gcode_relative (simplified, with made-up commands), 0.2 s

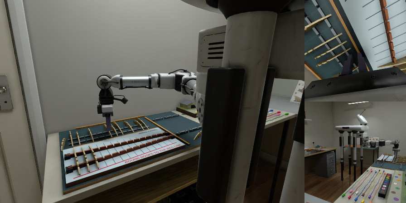R 745 149 77, 0 -1 -100, -97 25 0, 16. Base. Camera -5 346 388, 84 -49 -24, -51 -86 0

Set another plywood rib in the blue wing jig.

G91 G1 X27.6 Y-20.8 Z-0.4 A0.5 B-0.1 C-19.8 S15.6
